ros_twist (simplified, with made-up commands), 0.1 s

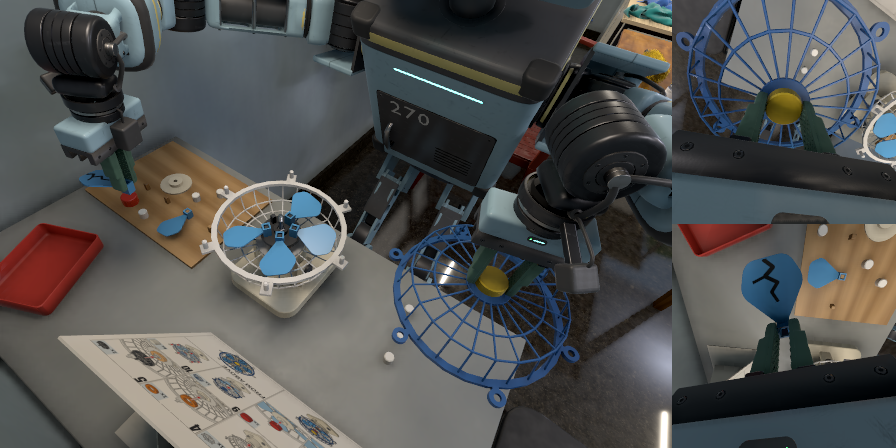R 594 -328 224, 5 -2 -100, -95 -31 -5, 13. L 448 222 271, 0 -1 -100, 24 -97 1, 38. Base. Camera 789 164 644, -59 -31 -75, -55 83 10

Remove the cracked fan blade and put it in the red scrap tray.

right_twist: {linear: {x: 0.134, y: -0.202, z: -0.006}, angular: {x: -0.05, y: -0.01, z: 0.61}}
right_gripper: {position: 0.000}
left_twist: {linear: {x: 0.000, y: 0.000, z: 0.000}, angular: {x: 0.00, y: 0.00, z: 0.00}}
left_gripper: {position: 0.000}
cmd_vel: {linear: {x: 0.000, y: 0.000}, angular: {z: 0.00}}
